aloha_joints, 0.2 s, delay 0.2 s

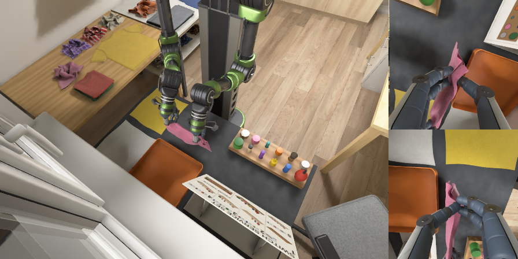R joints -41 7 109 -21 -82 -150, 461 58 155, 0 0 -100, -99 -14 0, 0, tips 0 5 141, 12 15 145, -12 15 146. L joints -4 -7 125 -11 -80 -165, 460 218 152, 0 1 -100, 98 22 0, 0, tips 0 6 146, 12 -8 147, -12 -8 147. Torso joints 623. Base. Camera 831 509 1000, -40 -34 -85, -56 83 -7
[-0.067, -0.124, 2.187, -0.193, -1.388, -2.886, 0.00, 0.000, 0.006, 0.146, 0.012, -0.008, 0.147, -0.012, -0.008, 0.147, -0.717, 0.131, 1.909, -0.365, -1.431, -2.626, 0.00, 0.000, 0.005, 0.141, 0.012, 0.015, 0.145, -0.012, 0.015, 0.146, 0.623, 0.000, 0.000, 0.000]

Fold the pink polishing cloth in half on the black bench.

[-0.067, -0.120, 2.190, -0.196, -1.397, -2.883, 0.00, 0.000, -0.006, 0.140, 0.012, 0.002, 0.143, -0.012, 0.001, 0.143, -0.717, 0.133, 1.912, -0.365, -1.437, -2.629, 0.00, 0.000, 0.017, 0.133, 0.012, 0.003, 0.141, -0.012, 0.002, 0.140, 0.623, 0.000, 0.000, 0.000]
